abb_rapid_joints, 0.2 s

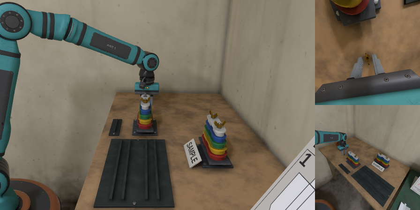R joints -39 10 102 0 68 -63, 589 421 23, 0 0 -100, -98 -19 0, 28. Camera 830 -779 465, -15 93 -33, 99 17 3
MoveAbsJ [-38.5,10.1,102.3,0.0,67.5,-62.7], vmax, fine, tool0;
g_MoveTo 28.0;

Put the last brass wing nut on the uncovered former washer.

MoveAbsJ [-38.5,10.4,103.0,0.0,66.6,-62.7], vmax, fine, tool0;
